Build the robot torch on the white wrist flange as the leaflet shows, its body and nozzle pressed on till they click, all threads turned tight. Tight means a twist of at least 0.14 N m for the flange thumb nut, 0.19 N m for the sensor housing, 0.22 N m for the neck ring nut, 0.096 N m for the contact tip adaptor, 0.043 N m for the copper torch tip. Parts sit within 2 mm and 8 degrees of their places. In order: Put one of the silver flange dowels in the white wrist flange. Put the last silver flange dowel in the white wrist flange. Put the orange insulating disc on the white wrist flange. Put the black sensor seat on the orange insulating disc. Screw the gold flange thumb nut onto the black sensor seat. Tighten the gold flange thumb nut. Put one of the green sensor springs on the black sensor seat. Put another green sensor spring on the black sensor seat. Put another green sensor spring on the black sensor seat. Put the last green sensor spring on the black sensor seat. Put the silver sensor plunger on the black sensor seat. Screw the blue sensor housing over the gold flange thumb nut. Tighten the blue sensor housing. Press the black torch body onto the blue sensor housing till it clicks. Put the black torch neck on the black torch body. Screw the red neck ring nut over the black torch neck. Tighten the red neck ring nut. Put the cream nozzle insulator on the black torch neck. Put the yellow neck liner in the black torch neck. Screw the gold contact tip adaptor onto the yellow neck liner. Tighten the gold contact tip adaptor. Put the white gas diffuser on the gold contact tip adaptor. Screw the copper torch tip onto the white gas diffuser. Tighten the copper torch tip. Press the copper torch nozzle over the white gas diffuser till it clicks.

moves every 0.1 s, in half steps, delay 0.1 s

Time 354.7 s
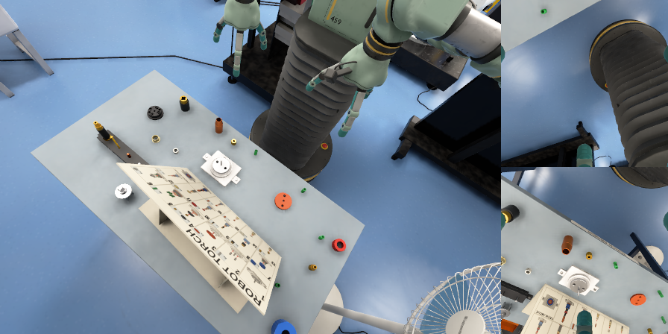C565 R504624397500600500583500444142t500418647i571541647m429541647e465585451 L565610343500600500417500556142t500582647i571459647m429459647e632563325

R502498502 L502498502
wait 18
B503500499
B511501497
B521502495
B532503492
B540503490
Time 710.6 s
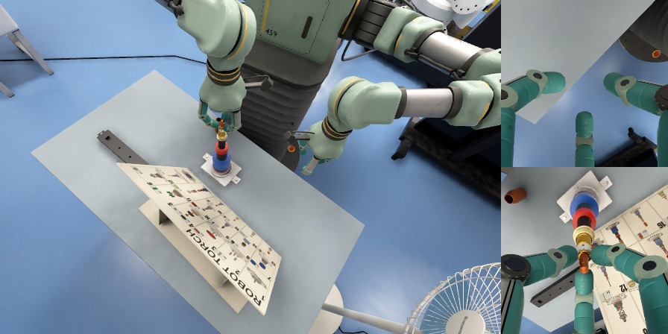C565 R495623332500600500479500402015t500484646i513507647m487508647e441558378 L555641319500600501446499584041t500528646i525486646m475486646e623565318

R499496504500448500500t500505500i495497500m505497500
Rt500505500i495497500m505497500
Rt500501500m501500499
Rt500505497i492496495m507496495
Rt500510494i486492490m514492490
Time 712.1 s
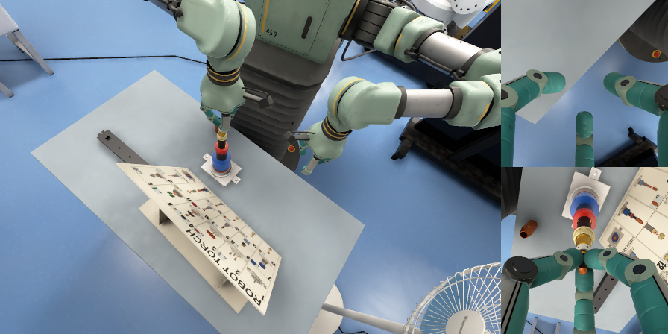C565 R495623332500600500419500441003t500490646i507504646m491505646e441560377 L555641319500600501446499584041t500528646i525486646m475486646e623565318

R501496504500668500500i484491489
R501496504500668500500
R500496502500668500500
R500496502498668500500
R498498502500668500500
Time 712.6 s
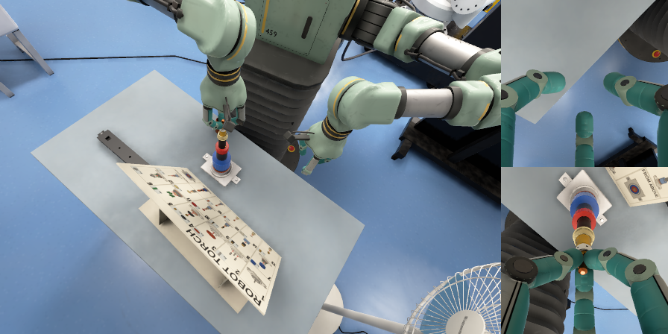C565 R495623332500600500411500546003t500490646i507504646m491505646e440563376 L555641319500600501446499584041t500528646i525486646m475486646e623565318

R499496504500668500500
R501496504500668500500
R501496504500668500500e497530490
R500498502500668500500
R500498502500670500500
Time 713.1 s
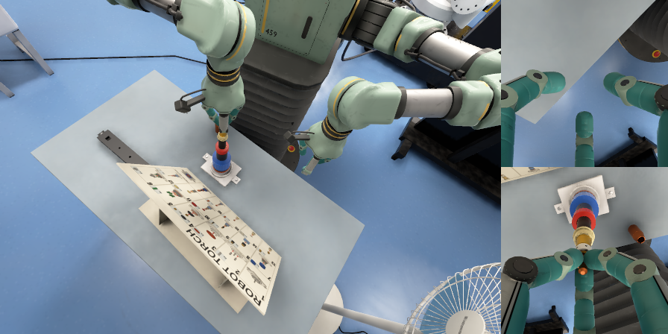C565 R495623333500600500502500600003t500490646i507504646m491505646e439566375 L555641319500600501446499584041t500528646i525486646m475486646e623565318

R498498502500670500500
R501496504500668500500
R501496504500668500500
R500496502500668500500i485490489
R501498504500668500500e500538488
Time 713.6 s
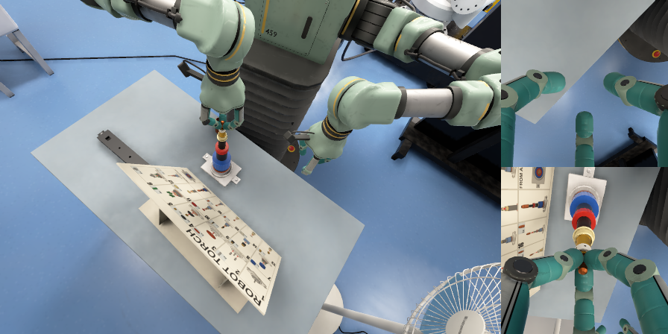C565 R495623332500600500585500552003t500490646i507504646m491505646e438572374 L555641319500600501446499584041t500528646i525486646m475486646e623565319

R499498504500668500500
R499498504500668500500
R498496502500668500500
R500496502500638500500
R500496502500590500500
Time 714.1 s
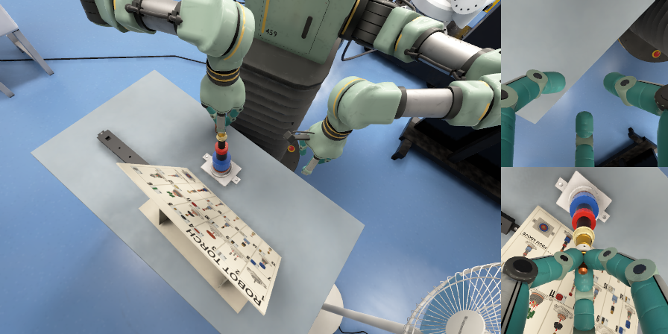C565 R495623333500600500578500438003t500490646i507504646m491505646e438579372 L555641319500600501446499584041t500528646i525486646m475486646e623565318

hold
hold
hold
hold
Ri486490490m515491490
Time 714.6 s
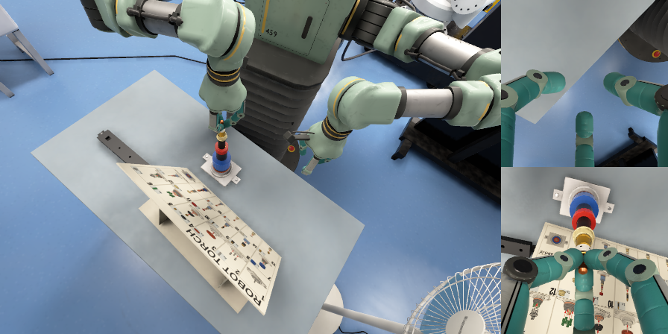C565 R495623332500600500558500418003t500490646i507504646m491505646e439581371 L555641319500600501446499584041t500528646i525486646m475486646e623565318

R499496504500496500500t500506497i493495496m508496496
R499496504500486500500t500499500i500501500m500501500
R499496504500448500500t500498500i501501500m499501500
R500496502500406500500t500497500i502501500m498501500
R500498502500372500500t500497499i503501499m497502499
R498498502500356500500t500497500
